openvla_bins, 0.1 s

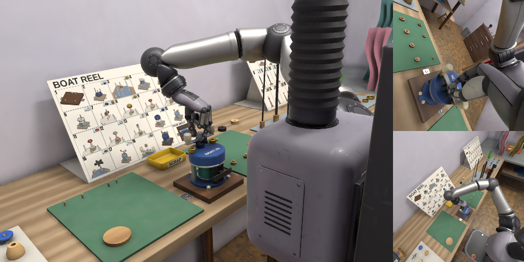R 7 5 833, 5 94 34, 94 7 -35, 4, tips 13 28 105, 14 52 105, 6 38 53, -8 36 47. Base. Camera 429, -5 -94 -35

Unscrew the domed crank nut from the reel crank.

128 128 128 128 128 128 0 129 126 129 128 130 128 128 129 127 128 128 127 128 128 128
